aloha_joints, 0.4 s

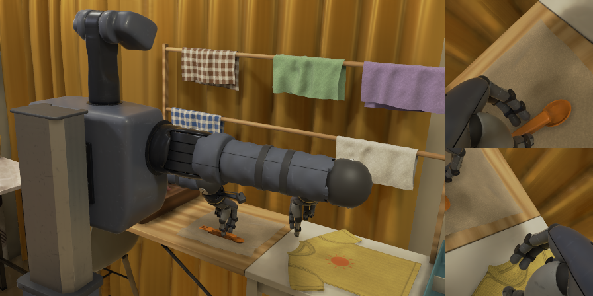R joints 72 92 -93 120 75 -35 7, 430 -370 103, 0 0 -100, 90 43 0, 30, tips 15 24 124, 24 69 125, 6 69 125, -10 40 66, -21 39 60. L joints 61 -3 -93 92 24 -93 90, 445 -135 30, 0 5 -100, -100 8 1, 16, tips 16 -31 125, 24 -61 126, 7 -62 125, -10 -43 56, -22 -42 51. Torso joints 701. Base. Camera -715 -689 680, 86 43 -28, 46 -89 4
[1.061, -0.051, -1.631, 1.601, 0.422, -1.614, 1.564, 0.16, 0.016, -0.031, 0.125, 0.024, -0.061, 0.126, 0.007, -0.062, 0.125, -0.010, -0.043, 0.056, -0.022, -0.042, 0.051, 1.256, 1.609, -1.617, 2.098, 1.311, -0.611, 0.126, 0.31, 0.015, 0.024, 0.124, 0.024, 0.069, 0.125, 0.006, 0.069, 0.125, -0.010, 0.040, 0.066, -0.021, 0.039, 0.060, 0.701, 0.000, 0.000, 0.000]

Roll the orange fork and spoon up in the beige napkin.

[1.062, -0.051, -1.631, 1.601, 0.422, -1.615, 1.564, 0.25, 0.015, -0.027, 0.124, 0.024, -0.066, 0.125, 0.007, -0.065, 0.125, -0.010, -0.041, 0.063, -0.021, -0.039, 0.058, 1.256, 1.608, -1.617, 2.098, 1.311, -0.611, 0.126, 0.31, 0.015, 0.024, 0.124, 0.024, 0.069, 0.125, 0.006, 0.070, 0.125, -0.010, 0.040, 0.065, -0.021, 0.039, 0.060, 0.701, 0.000, 0.000, 0.000]
